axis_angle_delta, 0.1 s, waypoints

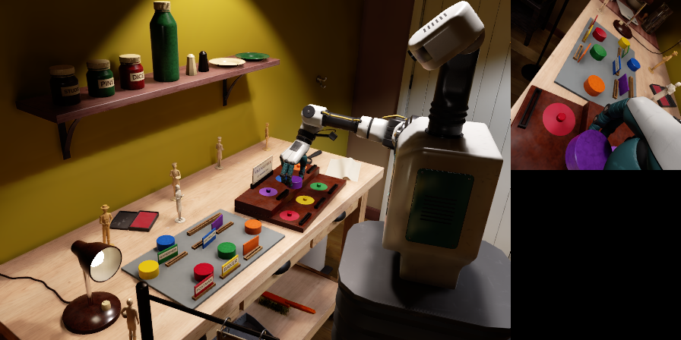R 381 -518 1002, 0 0 -100, 46 89 0, 48, tips 15 15 124, 24 78 125, 6 78 125, -10 43 56, -22 42 51. Base. Camera 94 863 1684, 27 -87 -42, -95 -31 2

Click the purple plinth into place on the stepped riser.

position: 0.1 0.0 0.0; rotation: 0.88 0.28 -0.38 0.5; gripper: 3.3; thumb: 0.3 3.1 -0.8; index: -0.2 -1.6 -0.3; middle: 0.0 -1.6 -0.4; ring: 0.0 0.0 0.0; little: 0.1 -0.1 0.0
base: -0.6 -1.9 3.7
